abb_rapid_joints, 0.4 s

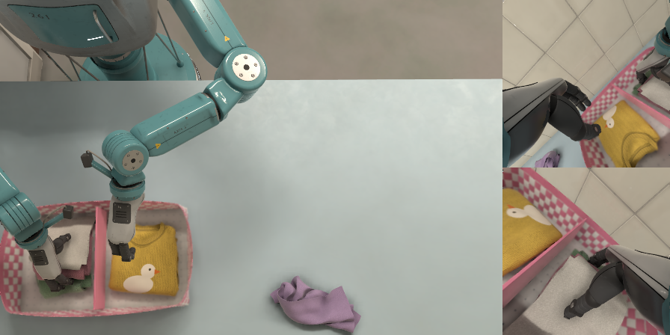R joints 84 -2 -80 39 53 -58 46, 681 -7 818, -12 7 -99, 99 5 -12, 90, tips 15 -6 125, 22 99 125, 4 99 125. L joints 85 39 -67 98 44 -74 51, 642 175 974, 17 -2 -99, -98 8 -17, 41, tips 15 -19 124, 21 -75 125, 4 -75 125. Torso joints 243. Base. Camera 752 433 2042, -23 0 -97, 0 100 0
T_ROB_R: MoveAbsJ [84.2,-2.3,-79.7,39.0,53.5,-58.5,45.8], vmax, fine, tool0;
T_ROB_R: g_MoveTo 89.9;
T_ROB_R: Set_thumb [14.9,-5.7,124.7];
T_ROB_R: Set_index [21.6,99.2,125.4];
T_ROB_R: Set_middle [4.2,99.3,125.4];
T_ROB_L: MoveAbsJ [85.1,38.8,-67.1,97.8,44.0,-73.7,51.3], vmax, fine, tool0;
T_ROB_L: g_MoveTo 41.1;
T_ROB_L: Set_thumb [15.2,-18.6,123.8];
T_ROB_L: Set_index [21.5,-74.6,124.9];
T_ROB_L: Set_middle [4.1,-74.7,125.0];
Set_torso [242.6];
Set_base [0.0,0.0,0.0];

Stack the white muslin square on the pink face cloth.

T_ROB_R: MoveAbsJ [83.9,-0.6,-79.9,42.4,53.0,-60.0,47.8], vmax, fine, tool0;
T_ROB_R: g_MoveTo 88.9;
T_ROB_R: Set_thumb [14.6,-5.3,124.7];
T_ROB_R: Set_index [20.6,99.2,125.4];
T_ROB_R: Set_middle [4.1,97.9,125.8];
T_ROB_L: g_MoveTo 41.3;
T_ROB_L: Set_thumb [15.2,-18.7,123.8];
T_ROB_L: Set_index [21.7,-75.5,125.0];
T_ROB_L: Set_middle [4.1,-74.8,125.0];
